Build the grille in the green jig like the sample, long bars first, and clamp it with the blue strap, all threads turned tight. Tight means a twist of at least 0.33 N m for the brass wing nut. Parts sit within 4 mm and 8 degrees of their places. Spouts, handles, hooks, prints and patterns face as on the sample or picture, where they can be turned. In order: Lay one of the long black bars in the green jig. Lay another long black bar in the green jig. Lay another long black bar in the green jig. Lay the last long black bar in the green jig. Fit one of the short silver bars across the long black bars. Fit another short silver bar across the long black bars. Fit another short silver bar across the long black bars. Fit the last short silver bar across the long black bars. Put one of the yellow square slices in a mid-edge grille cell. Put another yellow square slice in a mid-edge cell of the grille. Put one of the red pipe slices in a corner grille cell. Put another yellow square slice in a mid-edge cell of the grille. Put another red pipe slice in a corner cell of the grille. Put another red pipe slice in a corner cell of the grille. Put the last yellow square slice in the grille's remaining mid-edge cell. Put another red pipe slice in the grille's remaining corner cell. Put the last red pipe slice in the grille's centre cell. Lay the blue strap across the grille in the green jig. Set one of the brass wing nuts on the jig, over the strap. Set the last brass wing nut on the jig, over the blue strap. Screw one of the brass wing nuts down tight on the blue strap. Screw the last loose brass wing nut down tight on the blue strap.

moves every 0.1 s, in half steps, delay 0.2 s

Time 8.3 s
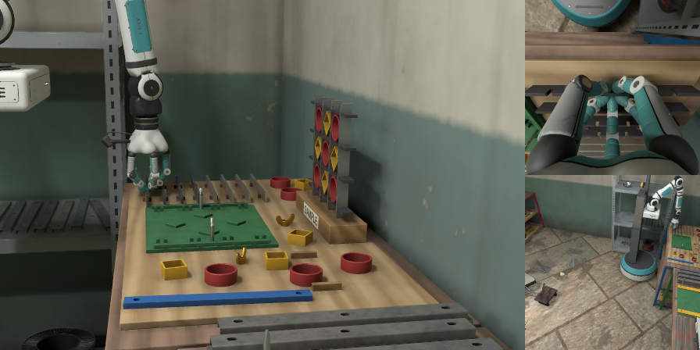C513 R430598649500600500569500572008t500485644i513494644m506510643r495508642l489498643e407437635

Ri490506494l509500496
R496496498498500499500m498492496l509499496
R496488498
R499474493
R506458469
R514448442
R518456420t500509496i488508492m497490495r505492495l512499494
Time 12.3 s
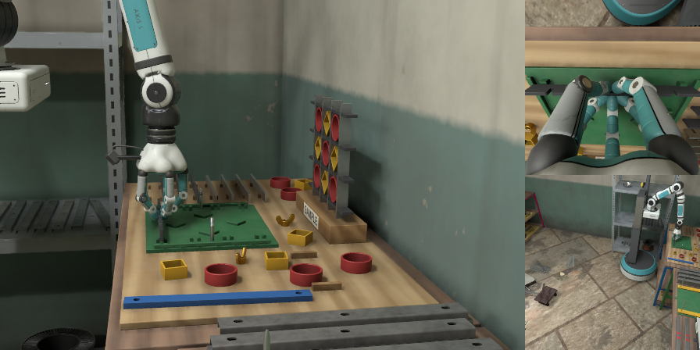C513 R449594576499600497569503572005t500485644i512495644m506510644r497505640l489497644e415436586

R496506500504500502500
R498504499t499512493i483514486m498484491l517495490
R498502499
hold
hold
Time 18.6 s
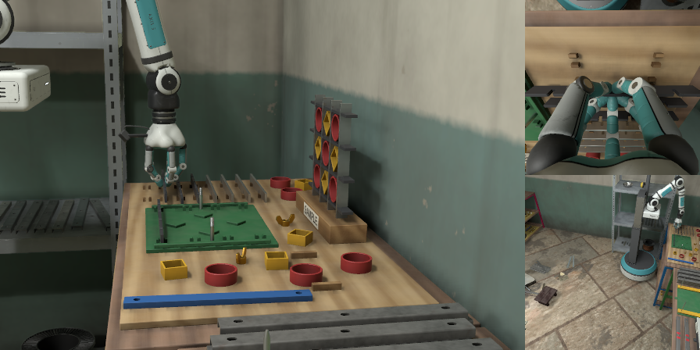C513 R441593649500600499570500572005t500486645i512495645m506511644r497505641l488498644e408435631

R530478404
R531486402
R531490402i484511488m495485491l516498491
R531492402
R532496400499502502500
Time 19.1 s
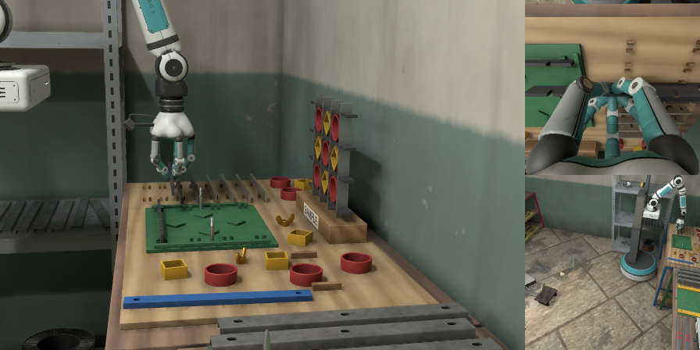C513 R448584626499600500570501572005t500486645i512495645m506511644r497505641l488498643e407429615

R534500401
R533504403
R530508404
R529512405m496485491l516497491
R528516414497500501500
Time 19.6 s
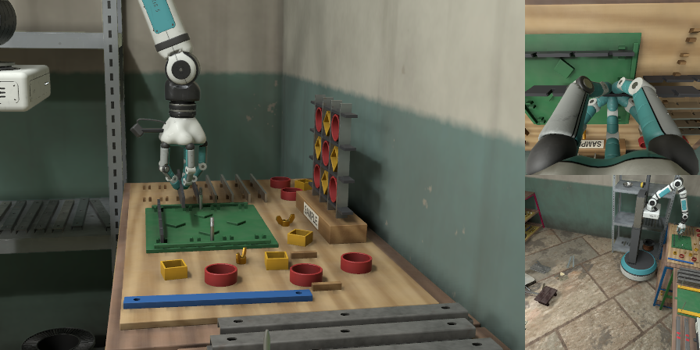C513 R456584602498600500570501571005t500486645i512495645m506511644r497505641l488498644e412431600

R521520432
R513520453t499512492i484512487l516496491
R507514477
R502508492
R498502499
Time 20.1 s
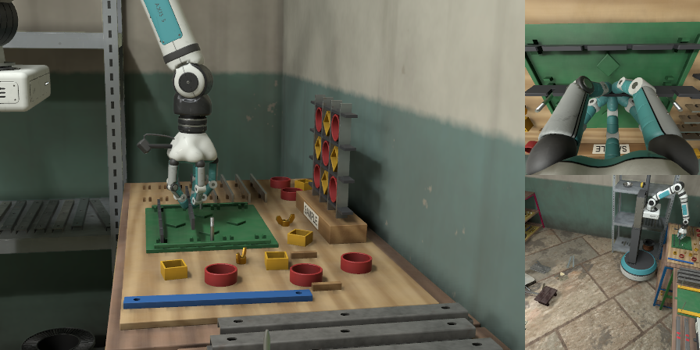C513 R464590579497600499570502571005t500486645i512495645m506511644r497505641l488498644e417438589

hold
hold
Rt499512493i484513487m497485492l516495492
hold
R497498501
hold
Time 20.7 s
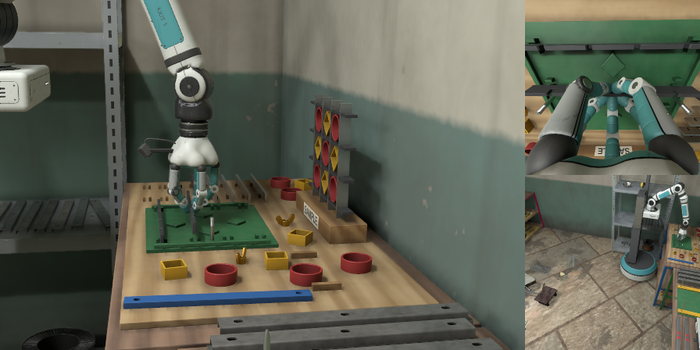C513 R464591578498600499570503571005t500486645i512495645m506511644r497505641l488498644e418439588

hold
Rt499513492i484514486
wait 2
R500502500499498497500
R500510500497494496500
R497512501t499513492m498484492l516494491
R497510501498498499500
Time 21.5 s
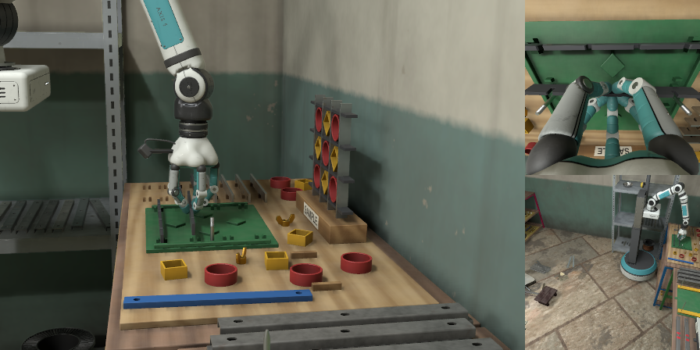C513 R464592578498600498570502571005t500486645i512495645m506511644r497505641l488497644e418439588

R496506503498500499500
R498502504t499513492i483515486
R498502504502500501500t499513492m499484492
R496504503t499513492
R497504501504500500500t499513492l517494491
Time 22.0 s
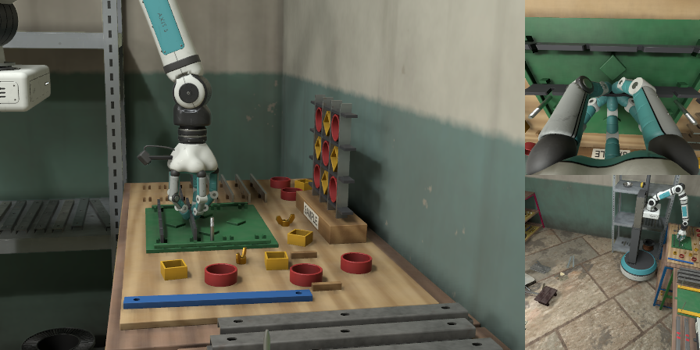C513 R464595578499600497569503573005t500486645i512495645m506511644r497505641l488497644e420441589

R497504501t499513492
R497502501t498513492
R497500501t498513492
Rt498513492m500484492l517493492
Rt498513492
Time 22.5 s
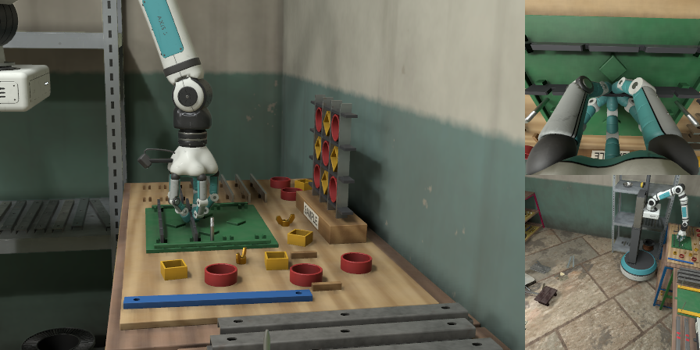C513 R465596578499600499568501573005t500486645i512495645m506511644r497504640l488497644e420442588

R497502501t499510494i486508489m497490494r504494495l511499494
R497500501t500504498i495504497m500496498r501498498l504498498
R497498501t500499500i501500500m500501500r500501500l499500500
Rm501500500r500501500
Ri501501500m501500500r500501500
Rt500500499i501501500m501500500r499501500l500499500
R500498500t500498500i503500500m502501500r498502500l498499500
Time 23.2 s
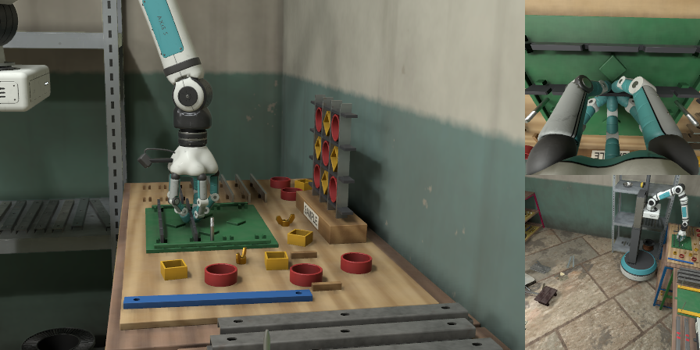C513 R465596578499600499568501573009t500484645i513493645m507513644r496506641l486497645e420442588

R500496500t500492500i509499500m505505500r494508502l493496500
R500492500t500486500i515498500m508509501r490514504l488495501
R498482499t500485501i516497501m511512502r489516505l487494502
R496472505t500491501i510497502m508509502r491513504l489496502
R493458530t500497501
R488452558r497504501
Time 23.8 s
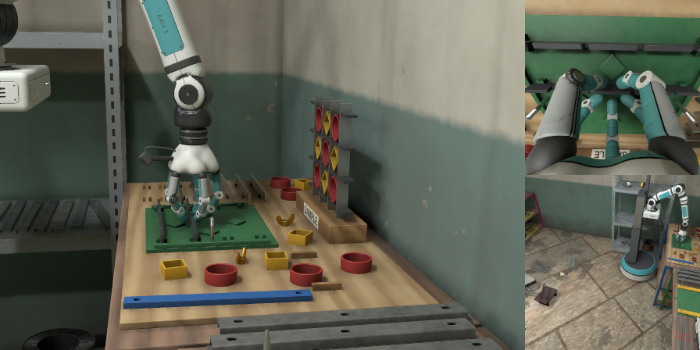C513 R465595578499600499568501573028t500474645i523492645m512518645r489515643l478493645e419441588

R484458581
R479470592
R478482598502502501500r499501500
R479488601
R479492601
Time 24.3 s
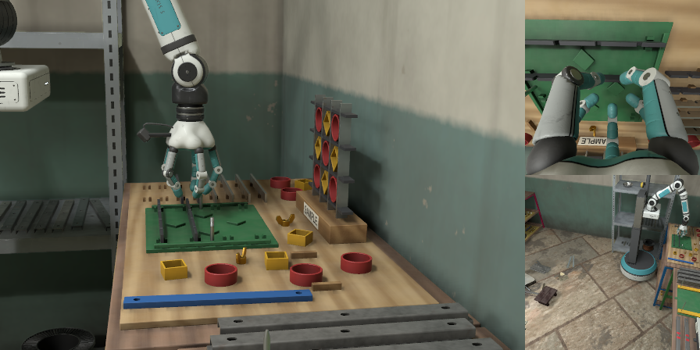C513 R461584595499600499568501573047t500468646i530490647m518525646r482525646l470490647e413432598

R478494598
R478498598503500499500
R478502598
R478506598
R480510597
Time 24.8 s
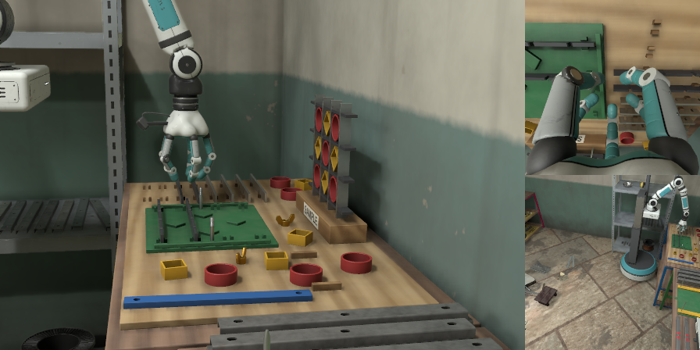C513 R456583622499600499569501572048t500468647i530490647m518526646r481526646l470490647e409430613

R480516593501500498500
R480522584
R485528564503502499500
R492528540
R494520517
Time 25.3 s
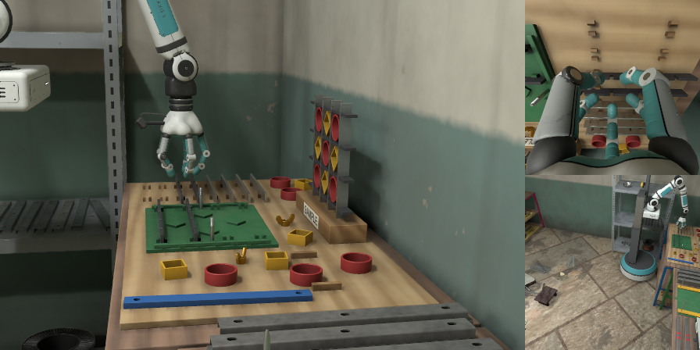C513 R451587648500600499569501572048t500468647i530490647m518526646r481526646l470490647e408434628

R496510505
hold
R499500497
hold
hold
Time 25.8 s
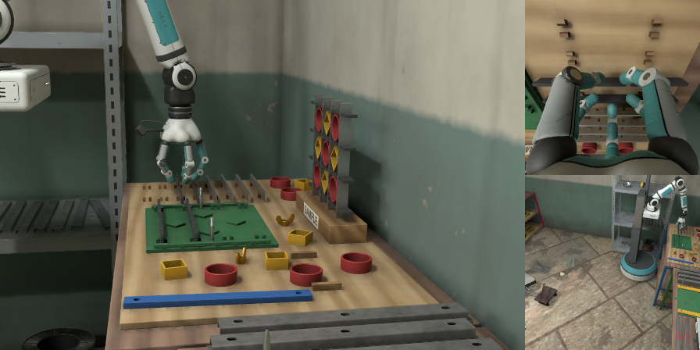C513 R450592654500600500570500572048t500468647i530490647m518526646r481526646l470490647e410437632

R499498497
hold
hold
R500498496
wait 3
R500510496t500503500i496502500m498497500r502498500l504501500
R501522494497500501500t500507500i493503500m496495500r504495500l507502500
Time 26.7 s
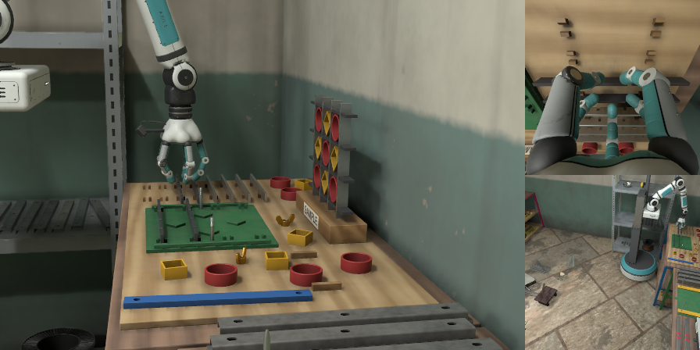C513 R450592654500600500570500572048t500468647i530490647m518526646r481526646l470490647e410438632

R501526494t500510500i490504500m494492500r506492500l510503500
R499520497t500511500i489504500m493491500r506491501l511504500
R499516497t500511500i488504500m493490500r505493502l512504500
R499508497t500505500i494502499m497495500r501498501l506502500
Rt500505500i499500499m497495500r502498501l505502500
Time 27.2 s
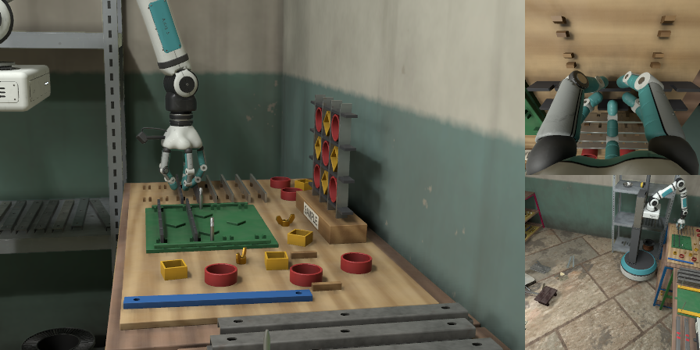C513 R450597653500600499570501572028t500477647i522493647m514519647r488517645l478493647e413441634

Rt500503498i493502496m497496497r502497498l505501497
R496500498t500509495i485505492m493489493r507490494l513503493
Rt500515491i477508486m489484487r510485488l520505487
Rt500515491i479508486m490484488l519504487
Rt500510495i487507492m496490494r505493495l512501493
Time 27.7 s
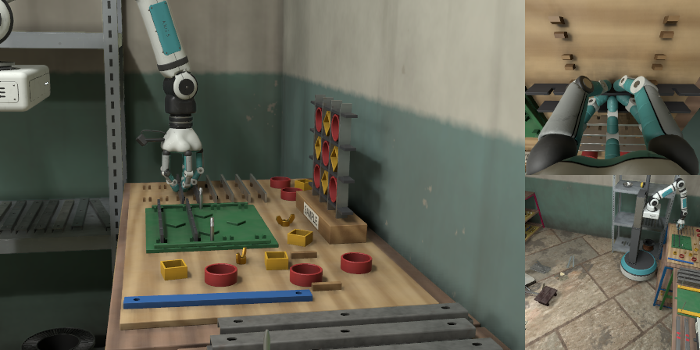C513 R450598653500600499570501572012t500484646i515494646m507512645r493510644l486497646e413442634

Rt500510495i486508492m495488493r504494496l514500492
R499494497t500512493i484508490m494486491r506492494l516501490
R499484497t500513491i482509487m492484489r507490492l519501488
R503470495m493484489
R509446476t500513492i482510487
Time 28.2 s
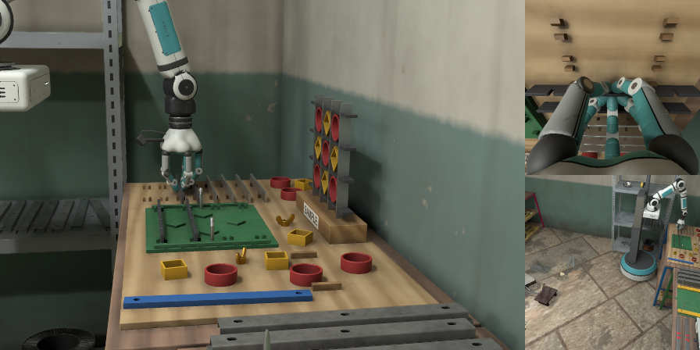C513 R450598653500600499570501572006t500486645i512495646m506511645r496505641l488498645e413442634

R519432451i483510488l519500489
R528436427
R533452412
R537468403
R540478402i483511488l519499489
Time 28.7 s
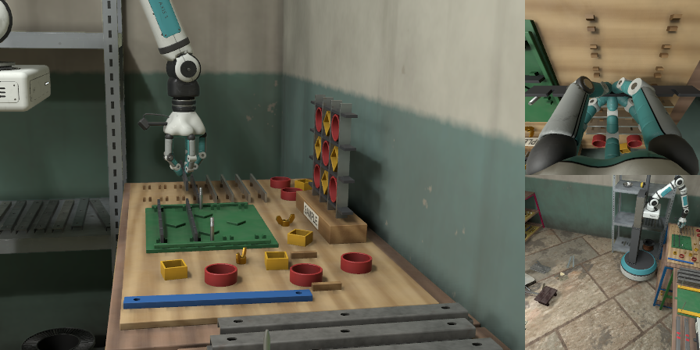C513 R454585644500600499570501572005t500486645i512495645m506511644r497505641l488498645e409433625

R540484402499500502500
R539490399m494483490l519498489
R539494399
R539500399
R541506400
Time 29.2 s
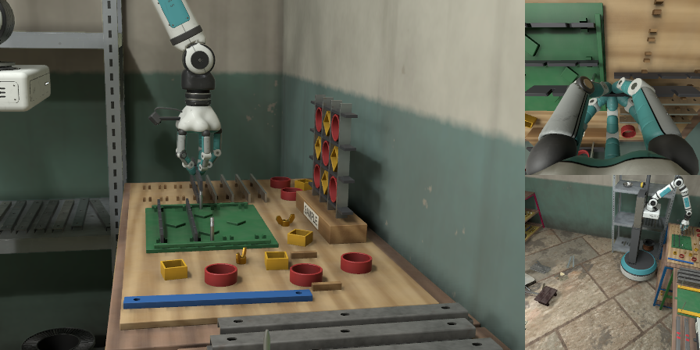C513 R465580617499600499570501572005t500486645i512495645m506511644r497505641l488498645e411431610

R540512402i483512487m495483489l519498488
R537518407
R534526414500502500500
R525534434i483513487l519497489
R516536457
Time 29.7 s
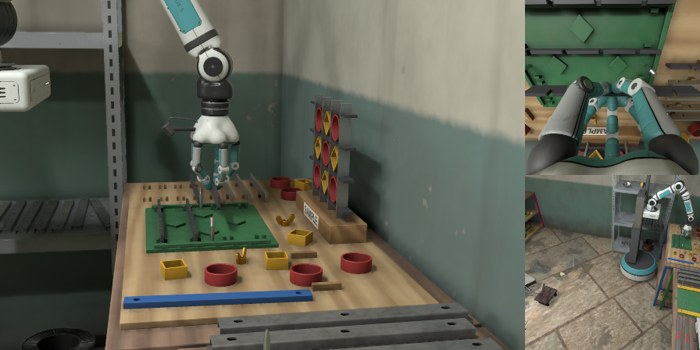C513 R476583591499600499570501572005t500486645i512495646m506511645r497505641l488497645e417437596

R507524481498500499500
R500510496
R497502501
Rt499514492i483514487m496483490l519496489
hold
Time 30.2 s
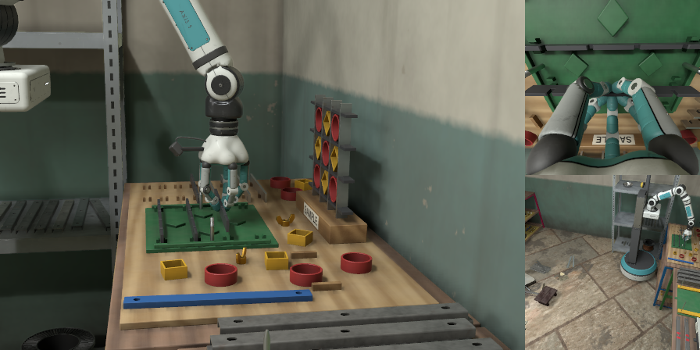C513 R480591580498600499570502571005t500486645i512495646m506511645r497505641l488497645e422444590

hold
hold
hold
R497496501t499514491i483514486m496482489l519495489
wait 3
R500504500499498502500
R500512500497496501500t499515491i483515486m497482490l519494490
R499514502497496501500
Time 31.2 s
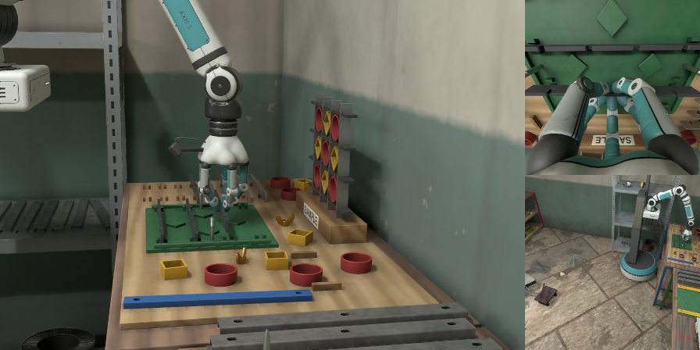C513 R480591581499600499570502571005t500486645i512495646m506511645r497504641l488497645e423445590

R499508502t499515490m497482489
R499504502t499515490l519493489
R498504504t499515490i484516486
R497504505t499514491
R496504503502500501500t499515491m498482490
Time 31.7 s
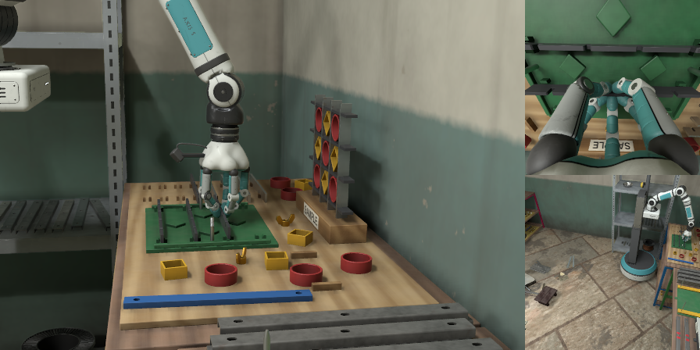C513 R480594581498600498569503573005t500486645i512495646m506511645r497504641l488497645e424447591

R497504501504500500500t499515490
R498504499t499515490
Rt499515490
Rt499514491
Rt498514491m499482490l519493489
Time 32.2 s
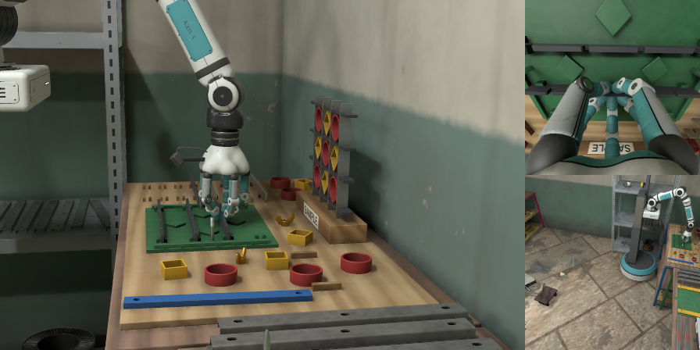C513 R480596581497600499568502573005t500486645i512495645m506510644r497504641l488497645e425449590

Rt498514491
R497500501t499511493i486509490m495488493r505494495l514499492
Rt500504498i496505497m500495498r502498498l505498498
R497498501t500499500i501500500m501500500r500501500l499500500
Rm501500500
R499498502i501501500m501500500r500501500l500499500
Rt500500499i501501500m501500500r499501500l500499500
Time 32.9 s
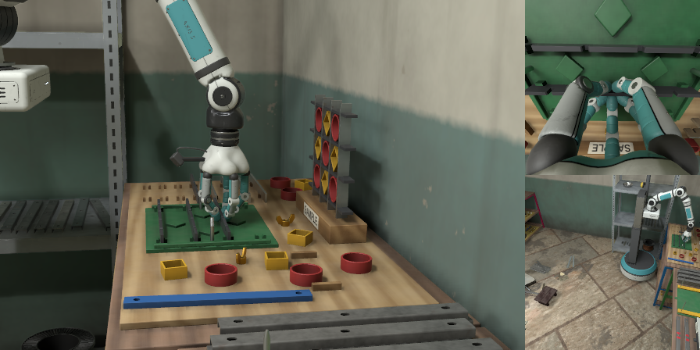C513 R480596581498600499569502573008t500484646i513494646m506512645r496505641l486497645e425449590

R500498500t500498499i503501499m502502499r498502500l498498499
R500496500t500493500i509499500m506506500r494508502l492496500
R498490499t500487500i515498500m510511500r491513504l487494500
R498480499t500485501i517496500m512513501r489516505l483493501
R496472503t500491501i511497501m508509501r491513504l489496501
R491460529i505498501r494509502l495498501
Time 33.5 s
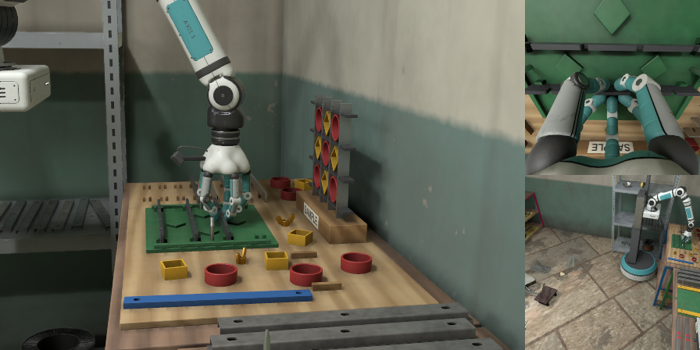C513 R480595581498600499569502573022t500477645i520493646m511517645r491512643l480494645e425448590

R481452558m501501501
R476456579
R472470591
R472482597r499501500
R472488597501502498500
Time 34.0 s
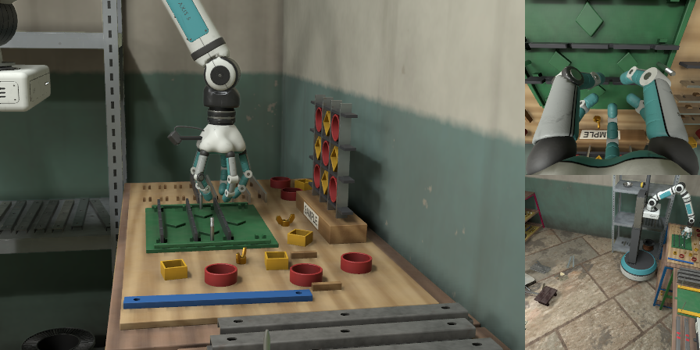C513 R477585592498600499569502573047t500468646i531490647m519526646r482525646l470490646e419440597

R469492598
R469494598
R472498597
R472502597503500499500
R472506597
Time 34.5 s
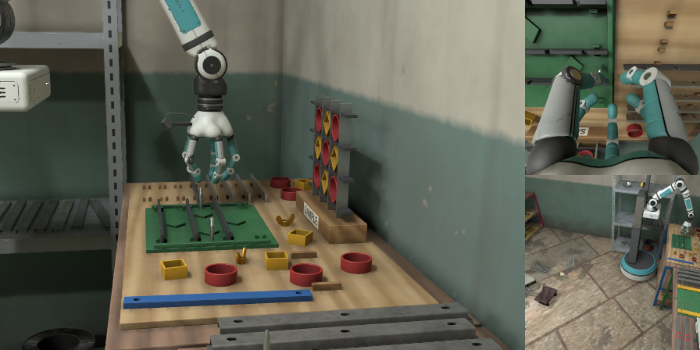C513 R470582619499600499569502572048t500468646i531490647m519526647r481526646l470490646e415435611

R471510595
R472516591
R474522583501500498500
R480528561
R486530538
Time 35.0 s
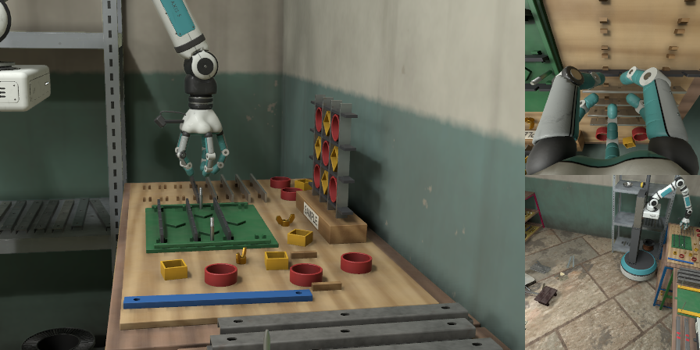C513 R462585645499600499569501572048t500468646i531490647m519526647r481526646l470490646e412436625

R494522517
R497510505
R498502499
hold
hold
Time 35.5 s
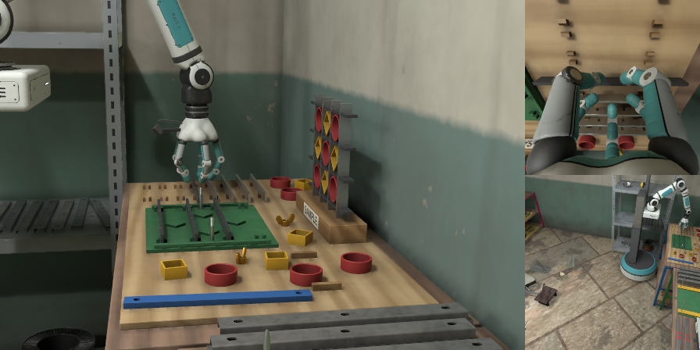C513 R460592656500600499569501572048t500468646i531490647m519526647r481526646l470490646e413441632

hold
hold
R500498496
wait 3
R498510495t500503500i497501500m498497500r502498500l503501500
R500520491501502498500t500507500i493502500m496495500r504495500l506502500
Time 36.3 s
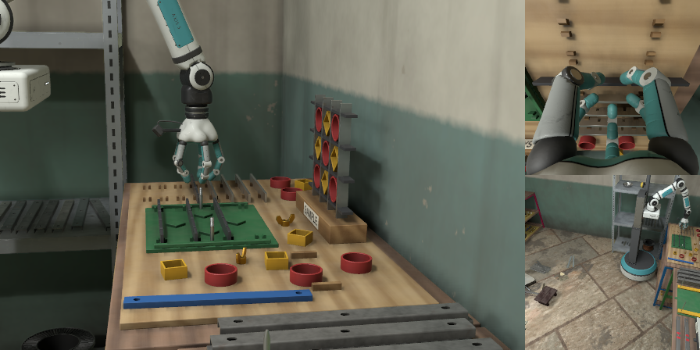C513 R460592655500600500569500572048t500468646i531490647m519526647r481526646l470490646e413441632

R502524492t500510500i490503500m494492500r506492500l509503500
R500522496t500511500i489504500m493491500r507491500l511504500
R499516497t500511500i488504500m493490500r506492501l511504500
R498508499t500502499i496501498m498497498r499500500l503501498
Rt500506497i491503495m495493495r503495497l508503495
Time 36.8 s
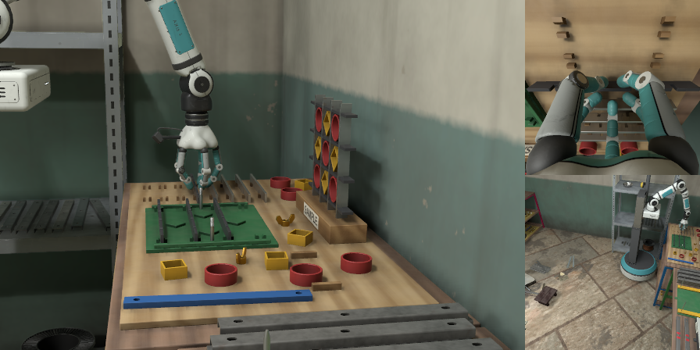C513 R460596654501600500570500571029t500477647i523493647m514519647r488517645l477492647e416444633

Rt500510494i485505490m491488491r507490492l514504491
Rt500514492i481507487m489484488r510486489l518506488
R499498497t500507496i490504494m496492495r504495496l509501496
R499496497t500507496i490505494m497492496r504495497l508500496
Rt500509495i488506493m496490495r504494496l510500495
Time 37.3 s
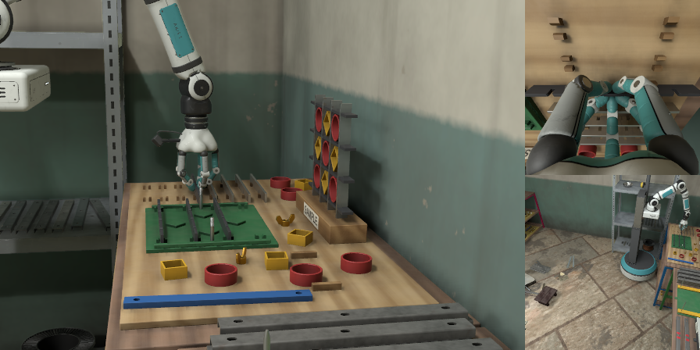C513 R460598654501600500570500571010t500485644i513495644m506511643r493509642l487497643e416445633

R498496499t500507496i490506494m498491496r503496497l509499496
R498494499t500507497i491506495m498492496r503497498l508499497
R498482499r503497498
R498466495l509499496
R508440479t500508496m498491496r503496498l510498496
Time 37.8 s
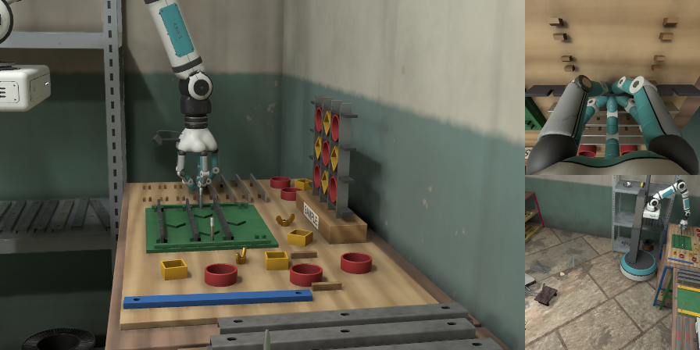C513 R460597654501600500570500571008t500485644i513494644m506511643r495507641l487497643e416445633

R517420459t500509495i489507493m498489495r504495497l511499495
R530424437t500510494i487508491m496488493r505493495l513499493
R539444417499500502500t500512493i485508490m495486491r506492493l515499491
R545466406i484509489m494485491r506491493l516499491
R548480403t500513493r506492494
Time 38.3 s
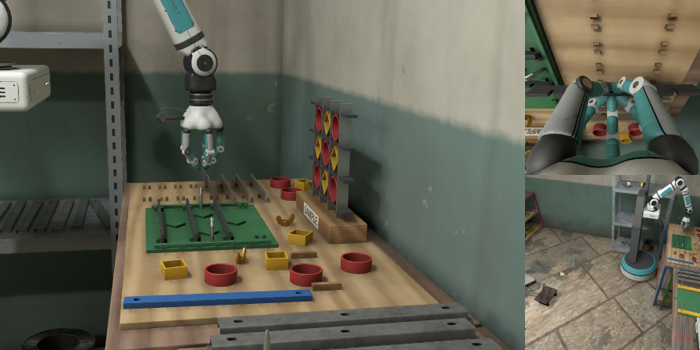C513 R465581644501600500570500572007t500486645i512495644m506511644r495506641l488498644e411435625

R549492401l516499491
R549498401500500500500
R547504401i484510489m495484490
R547510401
R547516401
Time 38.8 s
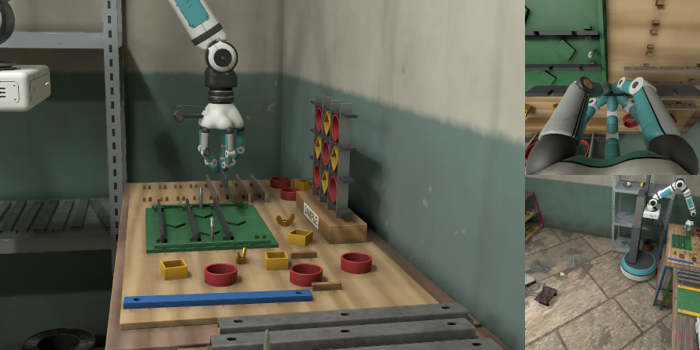C513 R478579618499600500570500572005t500486645i512495644m506511644r496505640l488497643e415435611

R548520403t500513492l517498491
R546524407
R543530414
R533532430499500502500
R524530449
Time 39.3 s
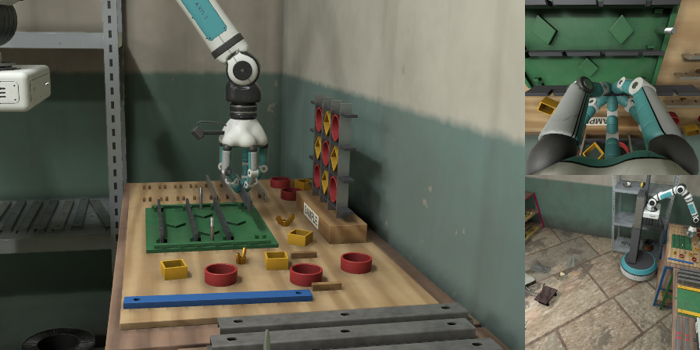C513 R490584595499600500570500572005t500486645i512495645m506510644r496505640l488497644e423444598

R512520475498500499500i485511488m496484490l517497490
R502510492
R498502499
hold
hold
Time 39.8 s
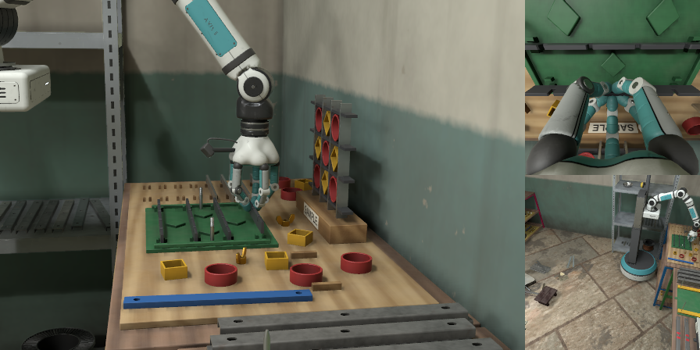C513 R496591583499600500570501572005t500486645i512495644m506510644r496505640l488497644e428453592

hold
Rt499513491i484512488m497483490l517496491
hold
R499496502
hold
R497496501
hold
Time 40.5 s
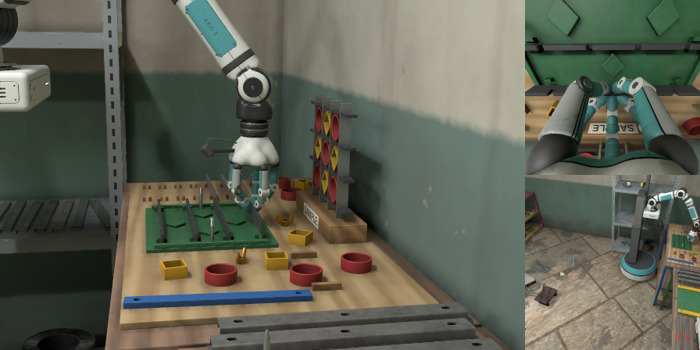C513 R496591583499600500570501572005t500486645i512495645m506510644r496505640l488497644e428453592

hold
R500500500498502499500
R500506500496502500500
R497508501t499514492i484513487m498483490l517495491
R497508501497500501500
R496506503
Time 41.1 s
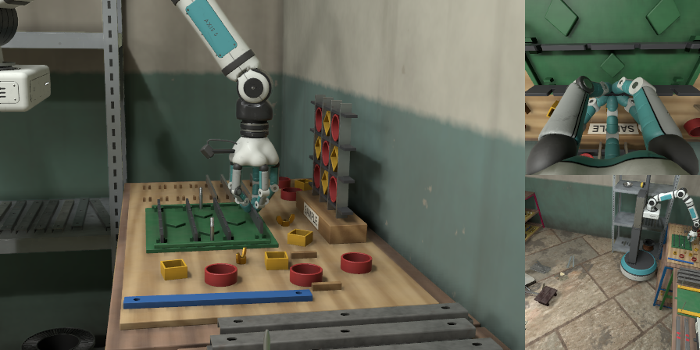C513 R496592584499600498570502571005t500486645i512495645m506510644r496505640l488497644e429454592

R497504505
R496502503503500499500
R498504499
R498504495502500501500
R497504496504500502500t499514491i485514488m499483491l517494491
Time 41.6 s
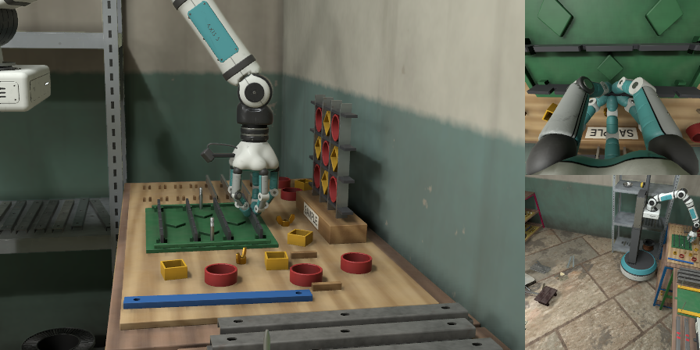C513 R496595585499600498570503571005t500486645i512495645m506510644r496505640l488497644e430455593

R499506497
hold
hold
R497504496
R498502495
